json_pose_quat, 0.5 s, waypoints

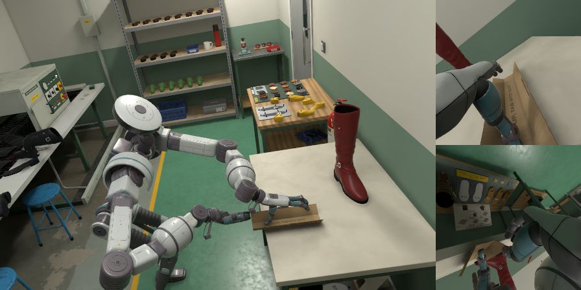R 638 -255 824, 100 4 0, -2 70 -71, 21, tips 22 39 152, 30 81 154, 6 80 154. L 834 -295 825, 29 1 -96, -95 -7 -29, 119, tips 21 45 130, 30 -160 131, 6 -160 131. Base. Camera 729 -1507 1954, -11 86 -49, 99 4 -16
{"right": {"position": [0.638, -0.255, 0.824], "rotation": [0.659, -0.284, 0.646, -0.261], "gripper": 0.021, "thumb": [0.022, 0.039, 0.152], "index": [0.030, 0.081, 0.154], "middle": [0.006, 0.080, 0.154]}, "left": {"position": [0.834, -0.295, 0.825], "rotation": [0.106, -0.725, 0.672, -0.105], "gripper": 0.119, "thumb": [0.021, 0.045, 0.130], "index": [0.030, -0.160, 0.131], "middle": [0.006, -0.160, 0.131]}, "base": [0.000, 0.000, 0.000]}

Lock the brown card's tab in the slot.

{"right": {"position": [0.654, -0.259, 0.822], "rotation": [0.654, -0.299, 0.640, -0.270], "gripper": 0.016, "thumb": [0.021, 0.041, 0.153], "index": [0.030, 0.076, 0.154], "middle": [0.006, 0.075, 0.154]}, "left": {"position": [0.837, -0.295, 0.816], "rotation": [0.121, -0.722, 0.671, -0.116], "thumb": [0.022, 0.043, 0.131], "middle": [0.006, -0.160, 0.132]}}
